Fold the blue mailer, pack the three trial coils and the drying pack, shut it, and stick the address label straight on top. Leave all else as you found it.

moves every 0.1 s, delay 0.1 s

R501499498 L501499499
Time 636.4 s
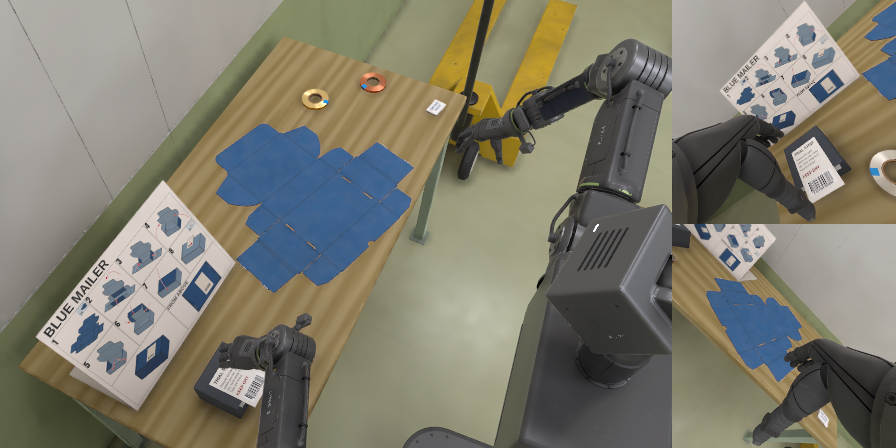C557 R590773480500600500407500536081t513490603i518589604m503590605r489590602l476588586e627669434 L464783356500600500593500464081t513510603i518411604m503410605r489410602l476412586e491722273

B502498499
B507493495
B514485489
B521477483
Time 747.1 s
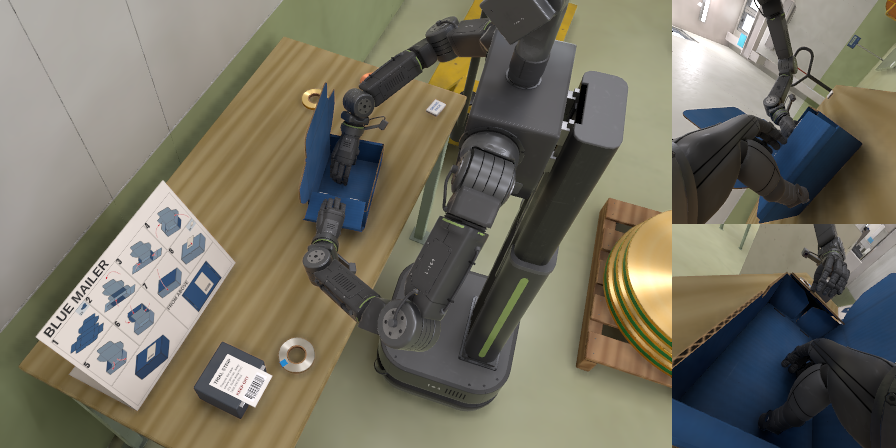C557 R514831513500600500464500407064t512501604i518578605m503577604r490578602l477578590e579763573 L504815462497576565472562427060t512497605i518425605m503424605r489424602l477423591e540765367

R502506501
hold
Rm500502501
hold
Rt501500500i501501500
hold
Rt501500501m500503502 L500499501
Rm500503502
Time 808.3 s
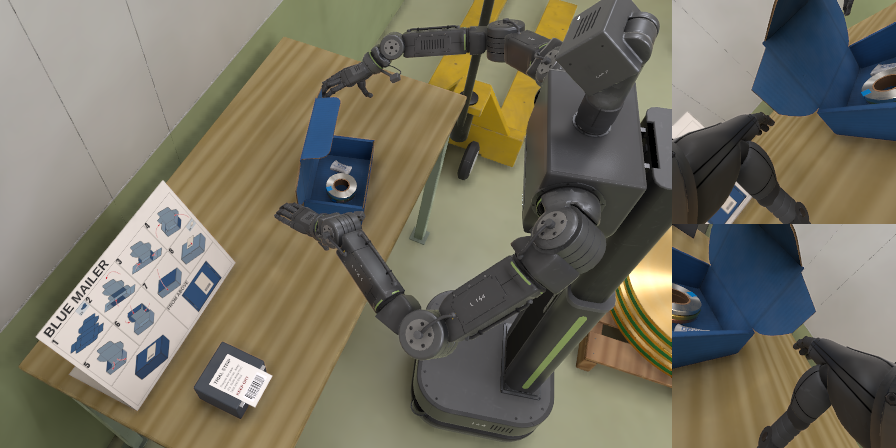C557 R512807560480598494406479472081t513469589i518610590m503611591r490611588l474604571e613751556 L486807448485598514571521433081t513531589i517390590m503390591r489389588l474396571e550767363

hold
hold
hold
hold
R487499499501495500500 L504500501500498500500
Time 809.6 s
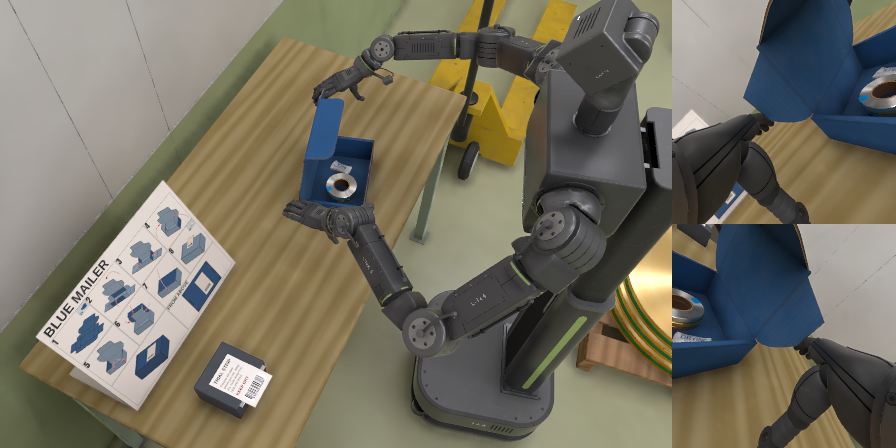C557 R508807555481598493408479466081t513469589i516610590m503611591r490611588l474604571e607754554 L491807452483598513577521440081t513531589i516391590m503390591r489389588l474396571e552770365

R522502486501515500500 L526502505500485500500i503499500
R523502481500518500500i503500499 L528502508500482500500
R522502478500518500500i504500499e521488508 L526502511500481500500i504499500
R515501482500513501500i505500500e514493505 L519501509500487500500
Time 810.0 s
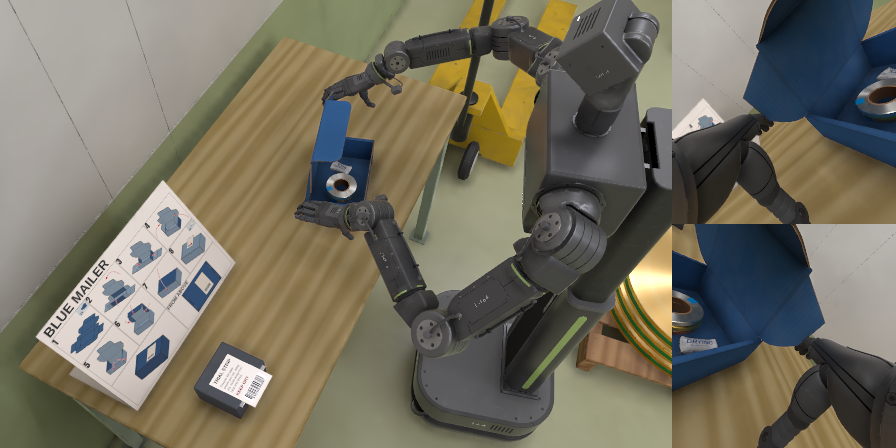C557 R515808550480598497403480485081t513469589i514609589m503611591r490611588l474604571e618749558 L501808453482598510588521457081t513531589i515390590m503390591r489389588l474396571e559777369

Li505499500
Ri506501500 Li506500500
Ri506501500 Li506500500
Ri507501500 L501500500499501500500
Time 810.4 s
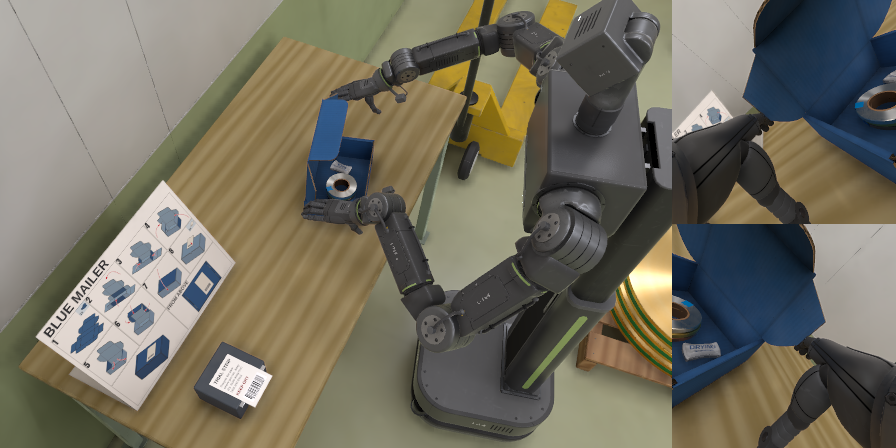C557 R517808548479598498403479492081t513469589i516610589m503611591r490611588l474604571e620748559 L503808455481598509590521463081t513531589i517389589m503390591r489389588l474395571e561779372

hold
Li504501500
Li504501500
hold
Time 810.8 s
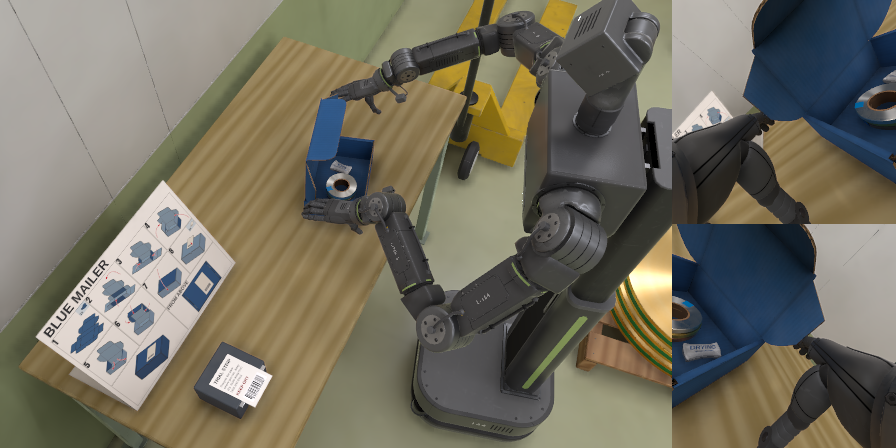C557 R517808548479598498403478492081t513469589i519610589m503611591r490611588l474604571e620748559 L503808455481598508590521463081t513531589i518390589m503390591r489389588l474395571e561779372

hold
hold
R507500490501501499500 L509500506499499500500
R513500484501502499500i503500500 L516500511499498500500
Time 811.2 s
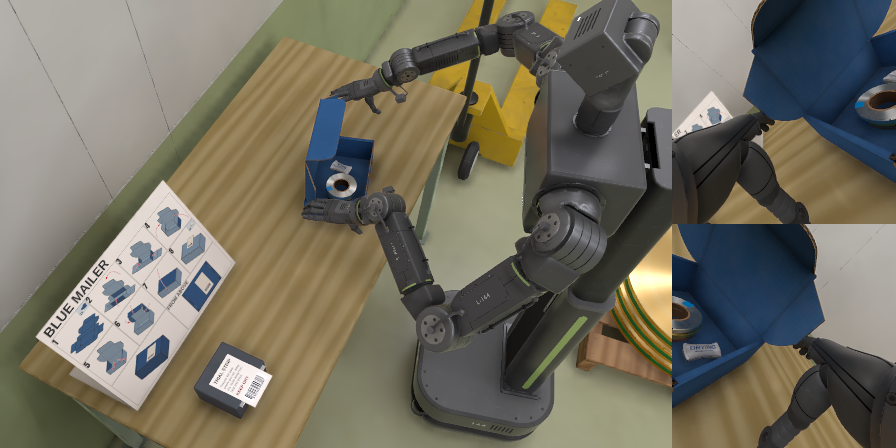C557 R517808548479598498403479492081t513469589i519610589m503611591r490611588l474604571e620748559 L503808455481598508591521463081t513531589i518390589m503390591r489389588l474395570e561780372

R515500479501499500500 L520500515500501500500
R511499480501493500500 L517500515500508500500i503500501
R505498485500482499500i501499501 L509499512499519500500
R499497492500473499500 L502497507499528500500
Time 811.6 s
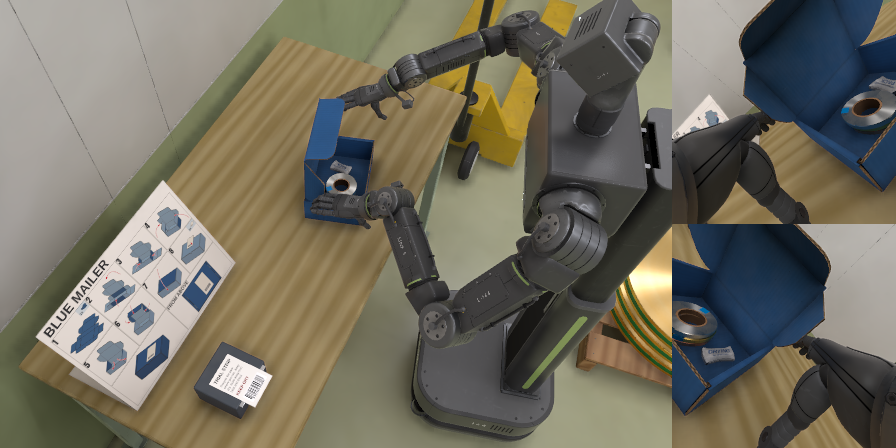C557 R522808541479598497403479486081t513469589i520610589m503611591r490611588l474604571e622747560 L509808460481598509588521458081t513531589i520390590m503390591r489389588l474395570e562781374

R495496500501466499500i500499501 L495496501499535500500i501500500
R492494504501463500500 L492495498500537499500e471467472
R490493504500461501500 L490496497500539499500i500499499
R489494503499463501500i501501499 L488496496501536499500i501498499
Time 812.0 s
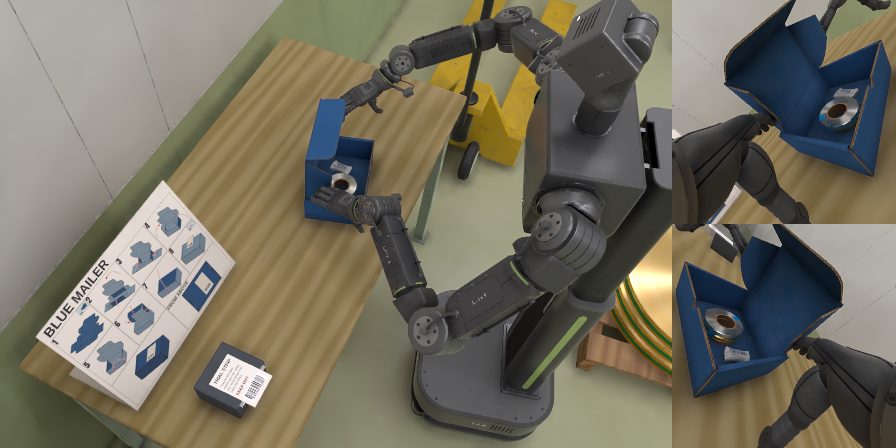C557 R519807543484598490416481448081t513469589i518608591m503611591r490611588l474604571e616747559 L507807461487598515563520425081t513531589i518392591m503390591r489389588l474395570e553771366

R492495500499473501500 L490496497501525500500i502497498
Ri502503498 L495496497501513500500
Ri502504497
hold
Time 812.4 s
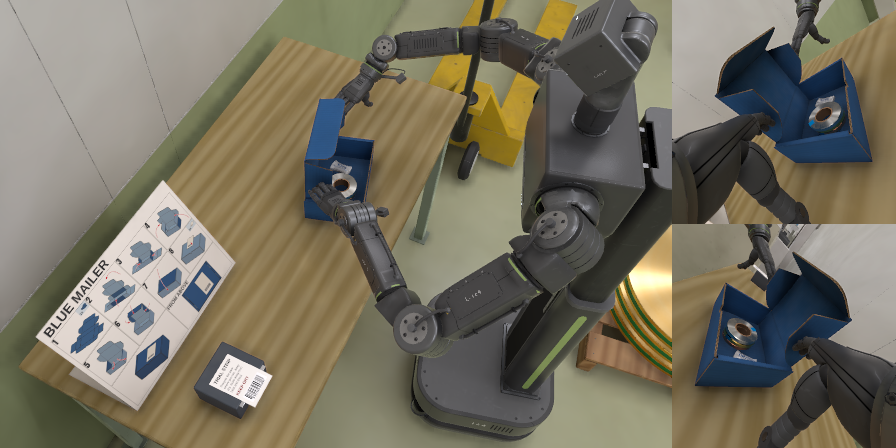C557 R517806543486598486431480431081t513469589i517608591m503611591r490611588l474604571e609750556 L504806460490598518545520413081t513531589i518391591m503390591r489389588l474395570e548764363

Ri502504497
R501500500t500502503i501499502m500497503r500497502l501497503 L500500498i501497498
R502501506500504500500t500508507i501492506m500491507r500492507l502492508 L497502491500499500500
R504503512500509500500t500511509i500488509m500488509r500488509l502489510 L494503484500497500500i501497498
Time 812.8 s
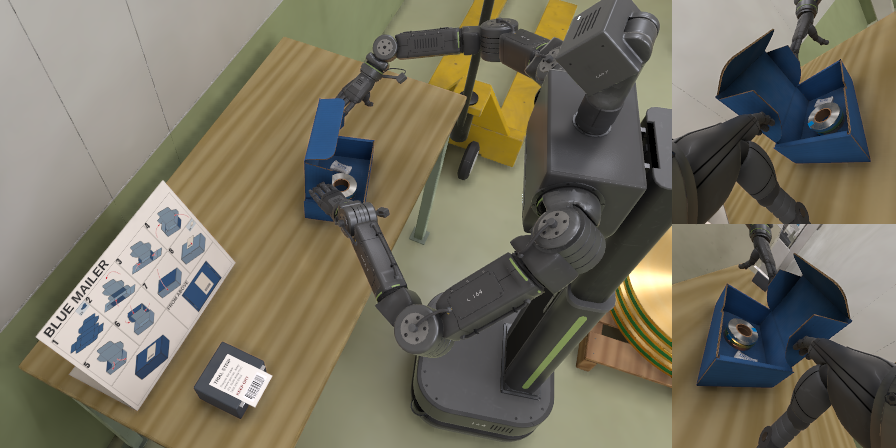C557 R517806543486598486431480431081t513470590i518609591m503609592r490609589l475602574e609750556 L504806460490598518545521413081t513531589i518390590m503390591r489389588l474395570e548764363

R501503519500512500500t500510507i500487509m500488509r500488509l501488509 L490504480500496500500i501498498
R494501519500511500500i500489507m500488507r500487508l500490507 L488503482500495500500
R482490510497506499500t500504502i501488506m500488505r500488506l500490506 L491502488i500499499
R473478498493501498500t500505502i500488504m500487503r500487503l500490505 L495501494500498500500
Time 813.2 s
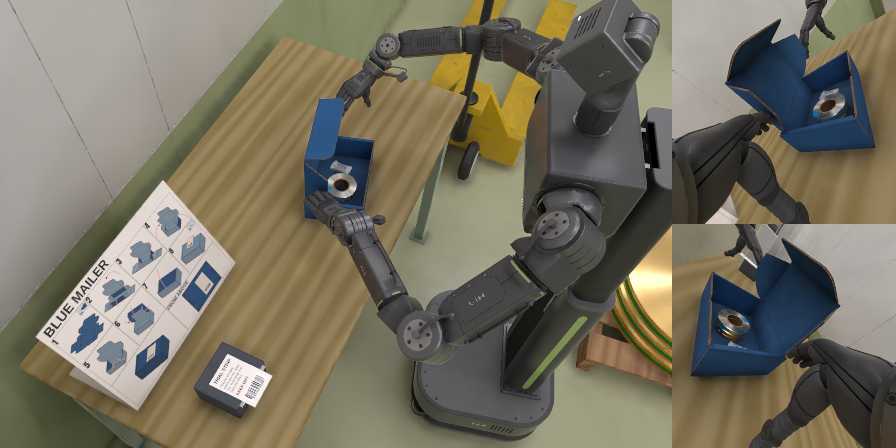C557 R516807549484598487423479440081t513481599i517593602m503594603r490594600l477586587e610750556 L501807454490598518549521415081t513531589i519388588m503390591r489389588l474395570e549764360

R467467489490497497500t500506504i500490503m500489502r500488501l500491504 Li500501500
R466463484489495497500t500508504i500493501m500490501r500488500l500496502 Li500501501
R467463483489495497500t500508503i500494500m500493500r500495500l500498501 Li500501501
R468464483489495497500t500511502m500495500r500495500 Li500501501
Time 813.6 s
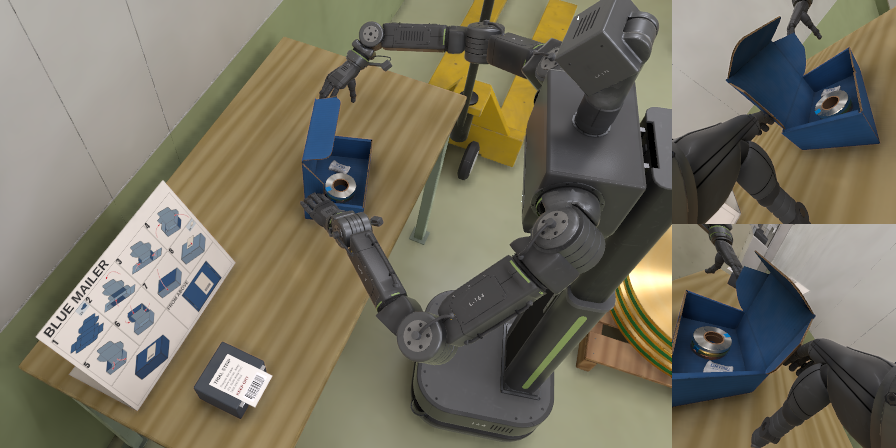C557 R505797546488596475424475440079t513488603i517580606m503580605r490578602l477577591e599750553 L500808454489598518550521416081t513531589i518389588m503390591r489389588l474395570e549763359

R469466482489495497500t500511501i500496500m500495500r500496500
R473469480490495496500t500512500i500496500 Li500501501
R483478475491495495500t500510501i500494500m500497500 Li500501501
R493488473492496495500t500502500i500499500
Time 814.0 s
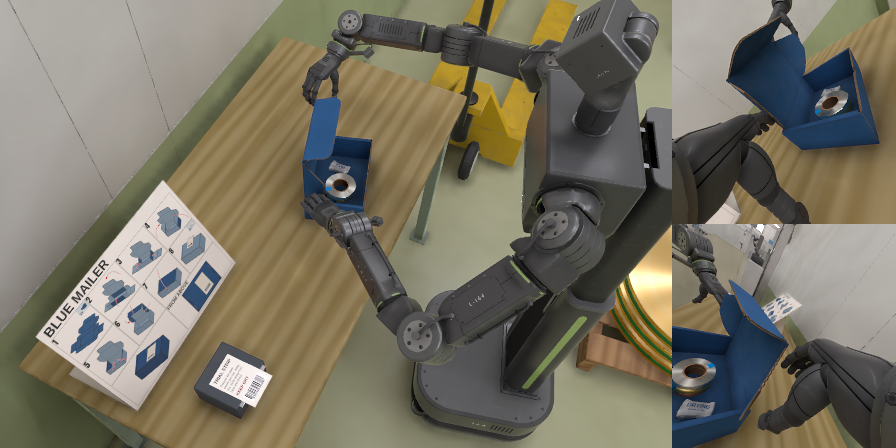C557 R494785538495592461426471439057t513504604i517573605m503574605r490574602l477576591e580745544 L500808454489598518550521416081t513531589i518390590m503390591r489389588l474395570e549763359

R500496479t500506500i500497500m500498500
Rt500500499i500501500m501500500
R503499496
Rm500501500
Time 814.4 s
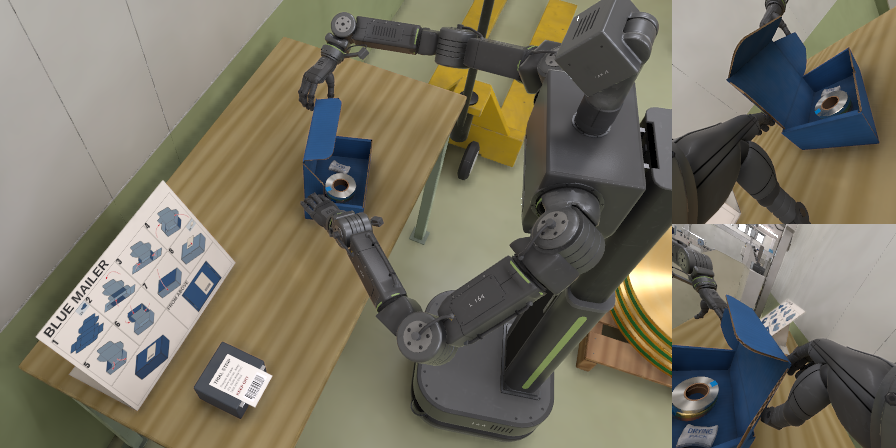C557 R494784533499590457427470439054t512506604i517572605m504573605r490574602l477576591e579745543 L500808454489598518550521416081t513531589i518390590m503390591r489389588l474395570e549763359

Rt501499500 Li500499499
R501499498t501499501
R498500494499498499500 L503499501500499500500
R496500490498496498500 L506498504
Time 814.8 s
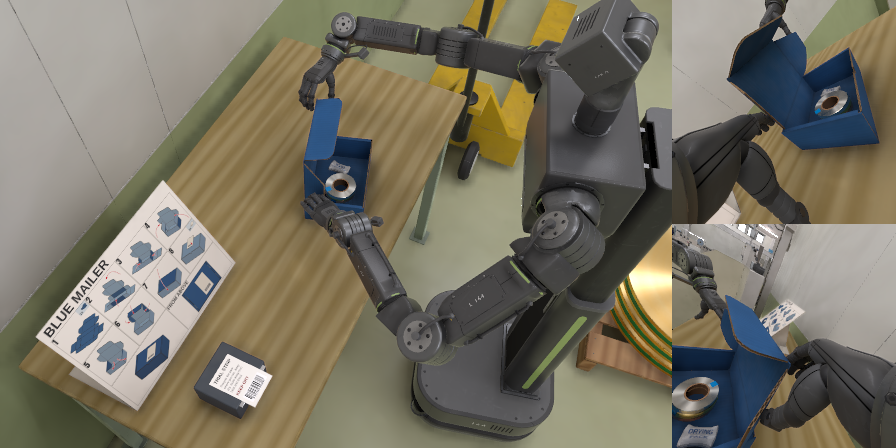C557 R494784533499590457427470439057t512504605i517573605m503574605r490574602l477576591e579745543 L500808454489598518550521416081t513531589i517390590m503390591r489389588l474395570e549764359

R499500487496495496500 L508497507
R504500486494495495500t501501500e486493490 L509496508501501500500i501500500
R508500485492496494500t501502500e490492494 L510496510501503500500
R510500486492497493500e493491497 L510496511500505500500
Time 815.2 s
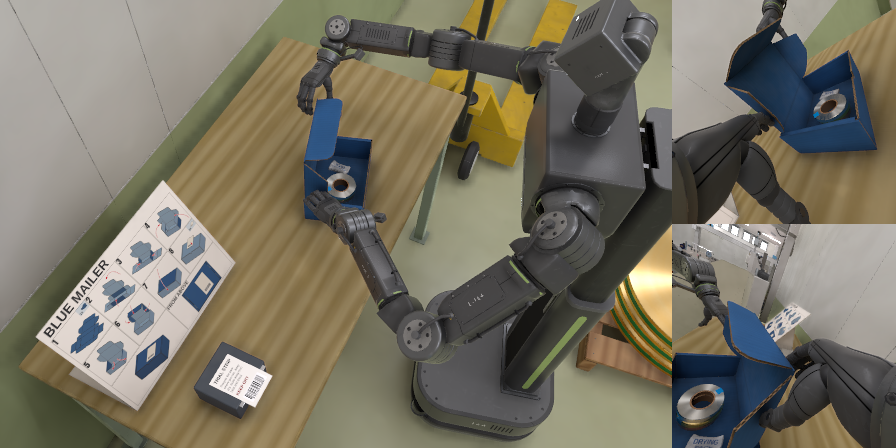C557 R494785529507587451429470436058t512503605i517573605m503574605r490574602l477576591e574743539 L502807456490598518550521416081t513531589i517391590m503390591r489389588l474395570e549765361

R511499487493498494500t502503500e498495500 L510498511500505500500
R512500487495498495500t502504500e504499504 L509500509500504501500i502498499
R510500490t503504500 L507501506i503498499
R507499493t502506500i500497500m500499500r500496500l500495500
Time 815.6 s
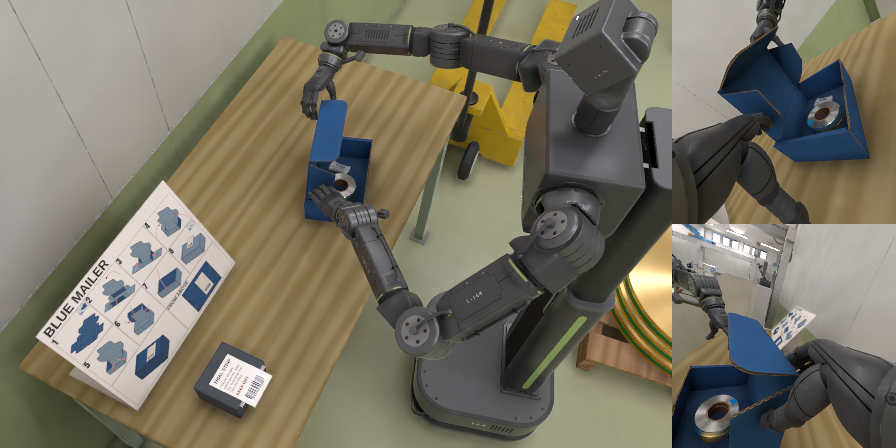C557 R498785525513583446429470436058t511503604i517574605m503574605r490574602l477576591e575742541 L505807460490598518546521414081t513531589i516391590m503390591r489389588l474395570e549765362

Rt502509501i500495500m500498500r500494500l500494500 L503499500500501500500i503498498
Rt502508501 Li503497498
Rt502509500i500495500m500497500r500496500l500497500 L501499499
Rt502507500i501496500
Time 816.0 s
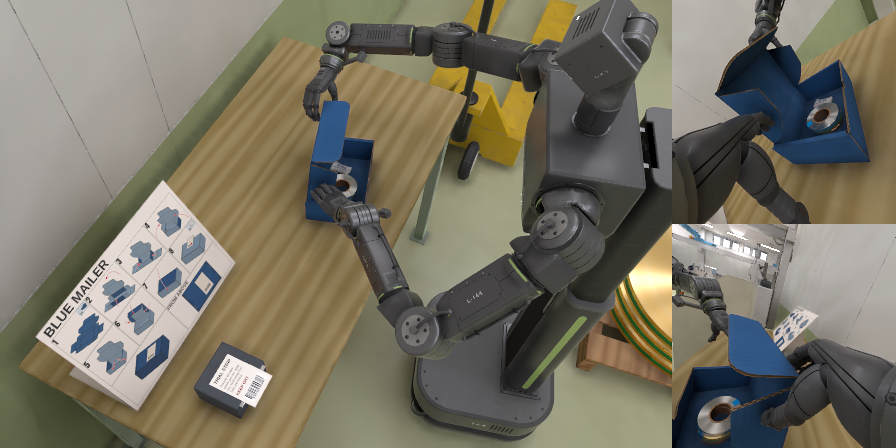C557 R498785524514583446429470436054t511505605i517572605m503572605r490568602l477570591e576742541 L505807460490598518545521413081t513531589i518390590m503390591r489389588l474395570e549765363

Rt501504500i501497500m500499500
Rt501502500i501498500
R502499498m500501500 Li502497498
R504500498500500501500t501507500i500496500m500499500 L502500499
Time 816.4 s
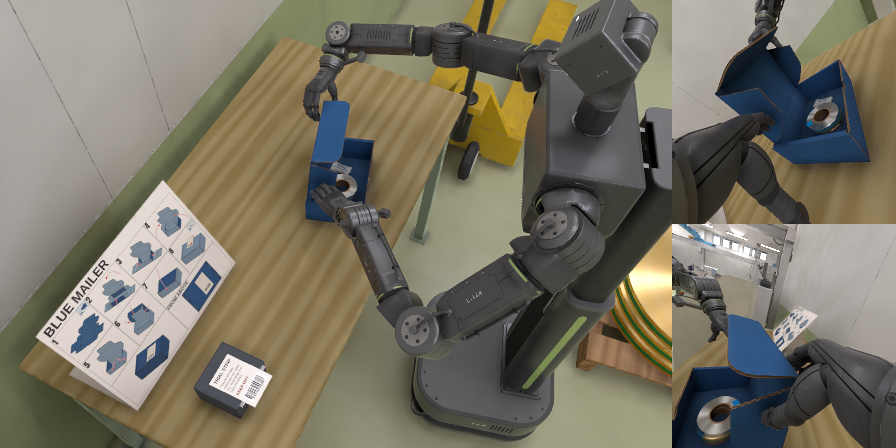C557 R498785524514583446429470437053t511505605i517572605m503571605r490567602l477568592e576742541 L505807460490598518545521413081t513531589i518390590m503390591r489389588l474395570e549765363

R507501497500500503500t501509500i500495500r500499500 L504501499500501500500
R512502497500500506500m500498500l500499500 L506503499
R516503497501500508500i501494500r500498500l500498500 L508505499
R518505496501500509500m500498500 L509506498
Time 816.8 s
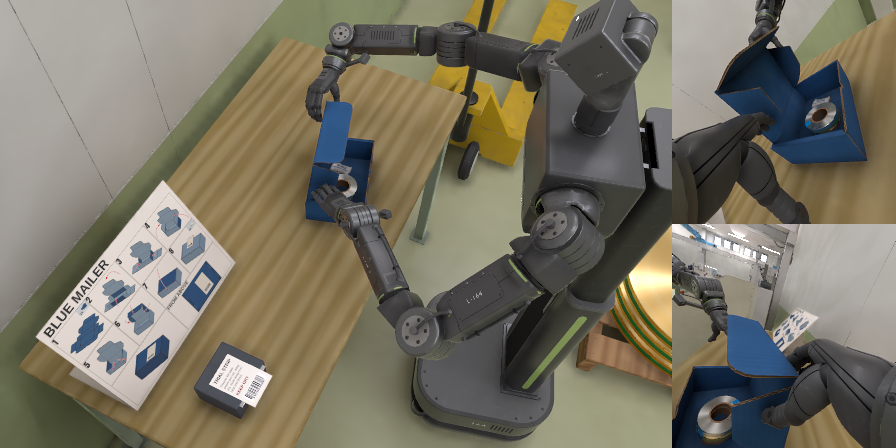C557 R500786524509584446430466437050t511507605i517571605m503569605r490566602l477567592e582744545 L506808460491598518545520413081t513531589i518390590m503390591r489389588l474395570e549765362

R519506496502500509500t501508500i500493500r500498500l500498500 L509507498
R518507496501500509500m500498500 L508507498
R518508496502499509500i500492500r500498500 L508508498
R513507497501499507500t500507499l500499500 L506506498i501499499
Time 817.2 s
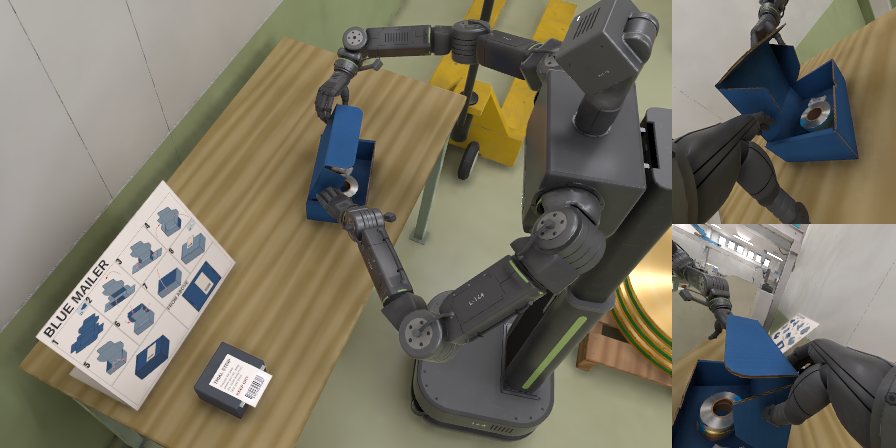C557 R506788523500585447434460436047t512509605i517570605m503567605r490564602l477566592e591747550 L509810460491598518545521413081t513531589i518389589m503390591r489389588l474395570e551767362

R508504497
R504502498i501494499
Ri501494500 Li501499499
hold
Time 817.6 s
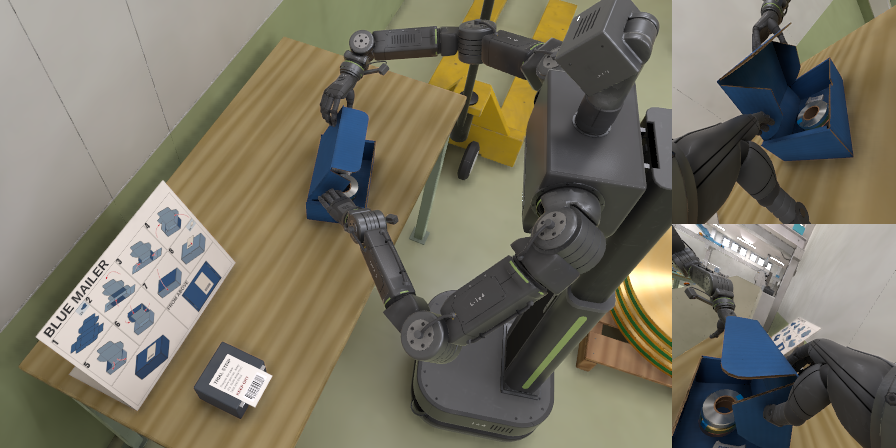C557 R508789523497585448436458436046t511510604i517569605m503567605r490563602l477565592e594748551 L510812459491598518545521413081t513531589i518390589m503390591r489389588l474395570e551768361

Rt500504500i500495500 Li500499499
Rt500502500i500496500
R502500498500500501500t500501500i500497500m500501500
R504501498501500502500t500501500 L502498499500501500500
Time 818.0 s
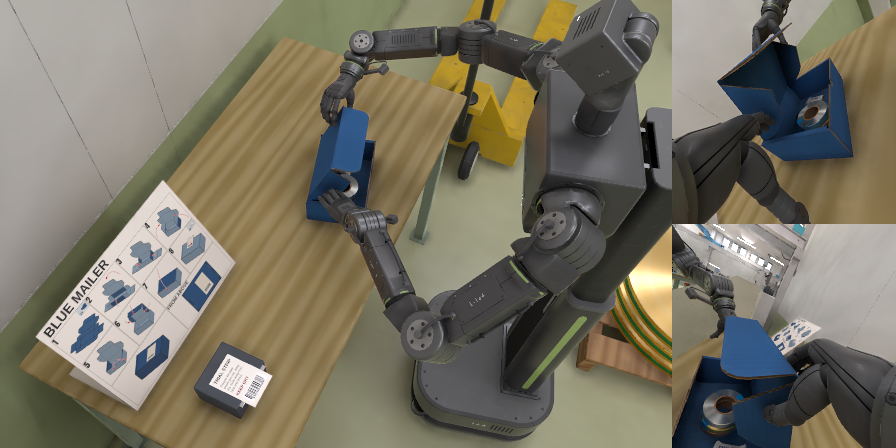C557 R508789523497585448436458436047t511509604i517570605m503567605r490563602l477565592e594748551 L510812459491598518545521413081t513531589i518390590m503390591r489389588l474395570e551767361

R508504497501500505500t500501500 L504497499
R513507497502500507500t501501500 L507500498i500498499
R517510496502500510500t501502500 L509505498
R518513496502500511500t501505500i500495500 L509509497
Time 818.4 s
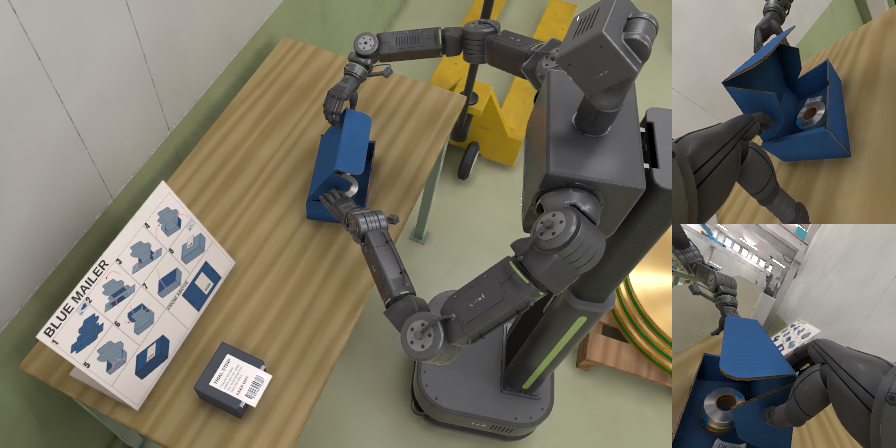C557 R511791522491586449439455435049t511508604i517570605m503568605r490563602l477565592e599749553 L511812459491598518544520413081t513531589i517390590m503390591r489389588l474395570e552768361

R518514496502500512500t501507500m500499500 L508511497i501498499
R517516496502500512500i500494500 L508512497
R515515496502500511500r500499500l500499500e517506502 L507511498500501500500i502498499
R511510497501499508500t501503500i501496500
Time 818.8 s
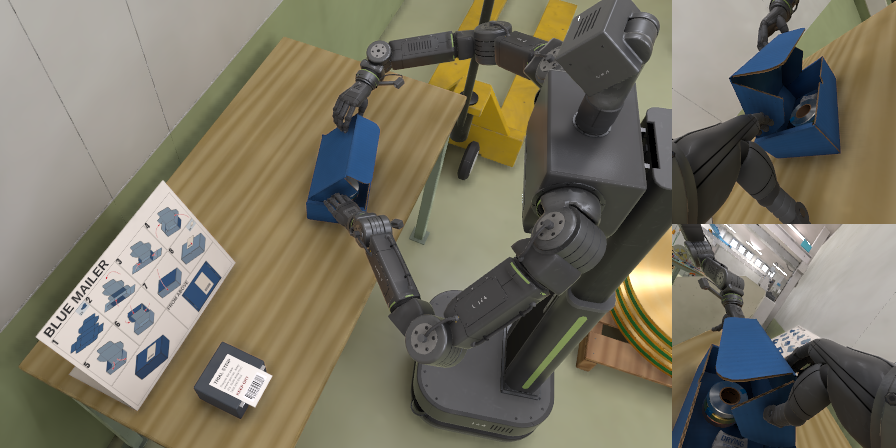C557 R516796522479584451446448434046t511509604i517569605m503567605r490563602l477565592e607752554 L514816458491598518544520413081t513531589i517390590m503390591r489389588l474395570e554770360

R506505498t501502500 L503503499
hold
Rt501501500i500497500
L501499499i502499498
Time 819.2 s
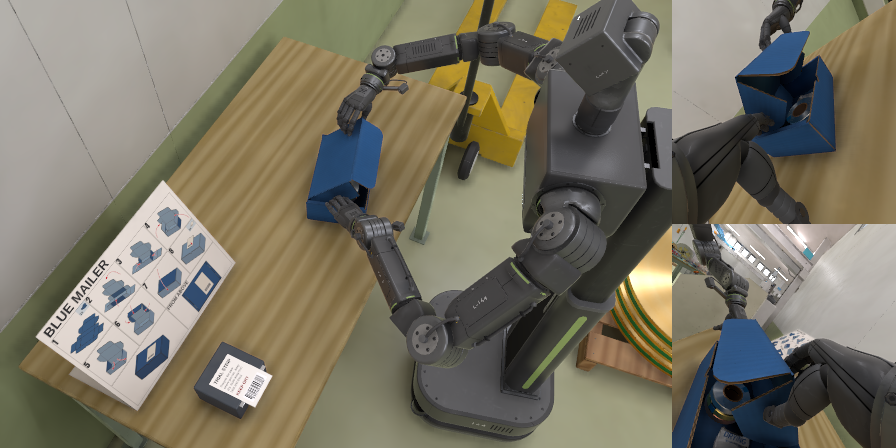C557 R517797522476584451448446434047t511508604i518569605m503567605r490562602l477564592e608752555 L514817458491598518543520412081t513531589i517390590m503390591r489389588l474395570e554770360

Rm500501500 Li503499498
hold
Ri500498500
Rt501501500 L501496497i502498499
R502501499i500499500 L501482487500498501500
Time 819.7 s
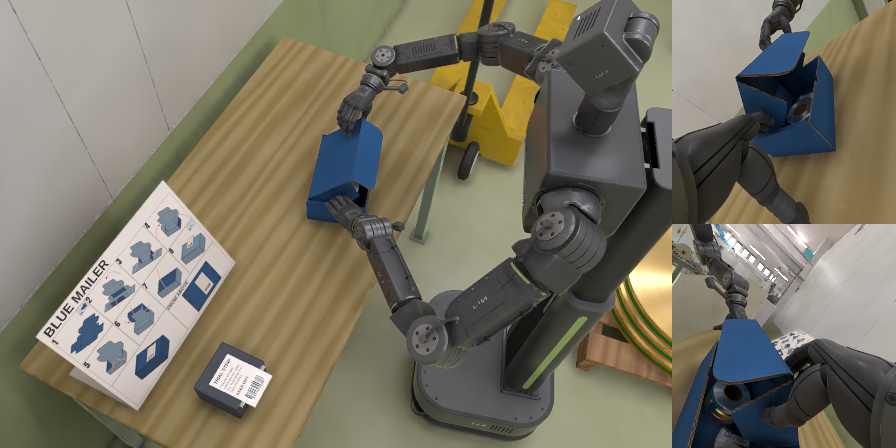C557 R517797522476584451448446434048t511508604i518569605m503568605r490562602l477564592e608752555 L514817458491598518543520412081t513531589i518390589m503390591r489389588l474395570e554770360

R504502500t500499500i500501500r500501500l500501500 L504467479500496501500
R505503501t500499500i500501500m500501500r500502500l500502500 L516458481500494500500
R505503502t500498500i500501500m500502500r500503500l500503500 L529457490501493500500i499500500
R504503502t501498500i500501500m500503500r500503500l500503500 L540461502500493500500i498501501e506504496
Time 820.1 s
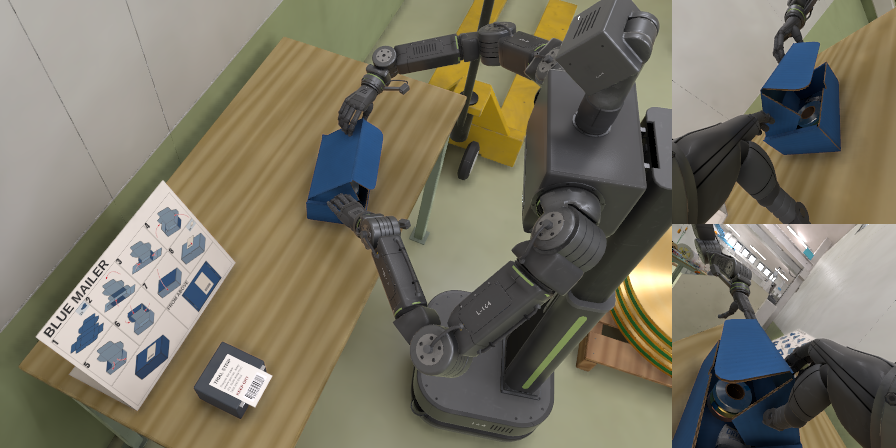C557 R518798522476584451448446433053t510505604i517573605m503569605r490564602l477566592e609752555 L518805453490598518548521415081t513531589i520389588m503390591r489389588l474395570e556768353

R504503503t502494500i500505500m500508500r500508500l500508500 L544468511500493500500
R504504503t503489500i500510500m500513500r500517500l500514498 L544479523500494500500i499501501
R504504503t502486499i500512499m500516500r500521500l500515496 L542490534500495500500
R503504503t501488498i501517496m500515499r500517499l500515493 L538500542500496500500
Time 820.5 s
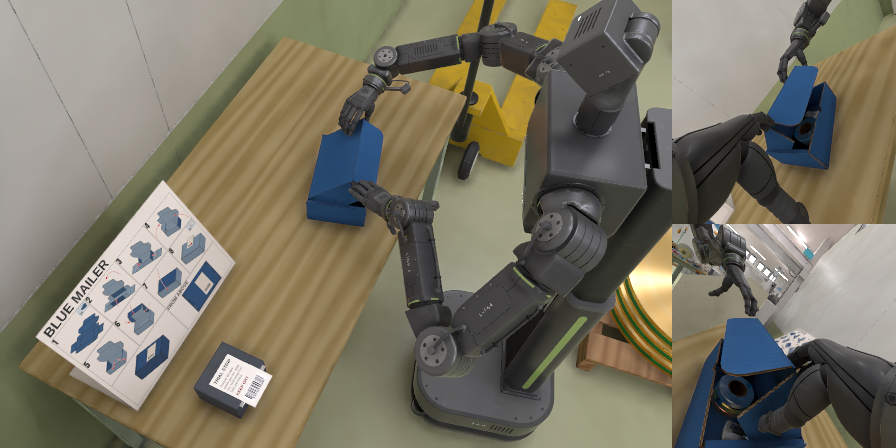C557 R519799523476584451448446434076t512495604i517585605m503582606r490580603l477580590e609753555 L533796459488598517555521419081t513531589i518390590m503390591r489389588l474395570e558773359

R503503502i501514495r500510499 L533507543
R503503502r500506499l500504497 L520514534500498500500
R503502500l499502499 L507519522
Ri501499501l499502499 L496519510
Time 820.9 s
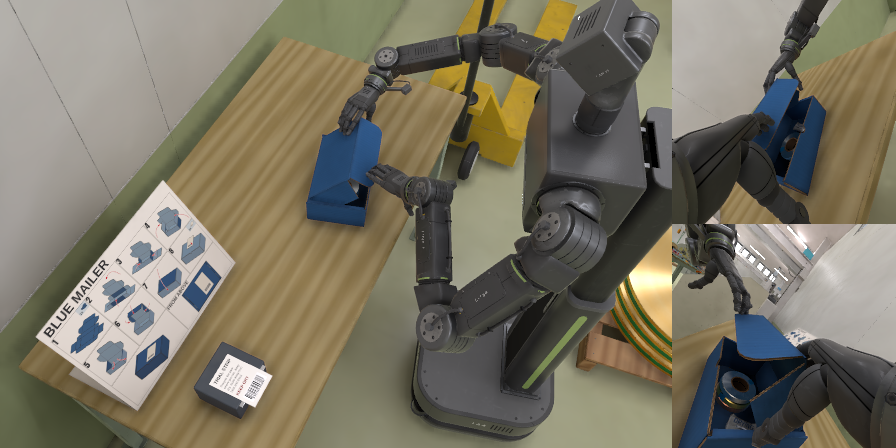C557 R520801525476584451448446434081t512488602i517599599m503591605r490592602l477587586e609753555 L541800472487598516557520420081t513531589i518390590m503390591r489389588l474395570e561780372

R502501498i501497502 L492518503
R504503499i501495502 L492517500
R506505499i501494503 L495519500
R509507498502502499500i501494503 L497520500r500501500
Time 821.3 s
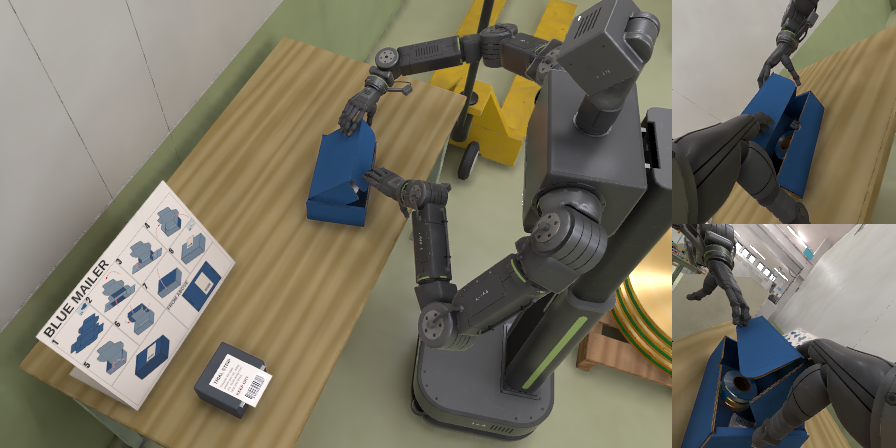C557 R521801525476584451448446434081t512488602i518596601m503591604r490592601l476589585e610753555 L538807473487598517557521420081t513531589i518390590m503390591r490389588l474395570e563780373

R510508497503503498500 L499519499r499501500
R508506498i500495502 L501513499
Ri500495502 Le499499499
Ri500495501
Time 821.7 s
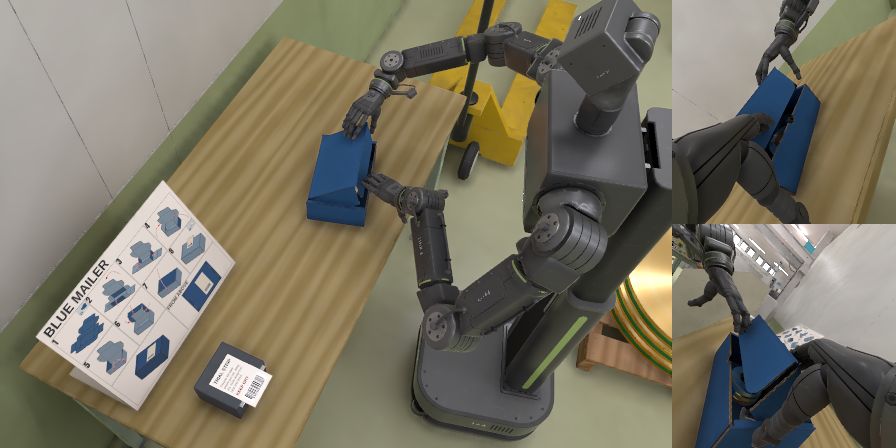C557 R523804524476585453445449434081t512488602i518594602m503591604r490592601l476589585e613753555 L538812473487598517557521420081t513531589i518390590m503390591r491390587l474395570e564781372

Ri500494501 Lr498500501
Lr498499501l499499498
R501499499i500494502
Lr498499500
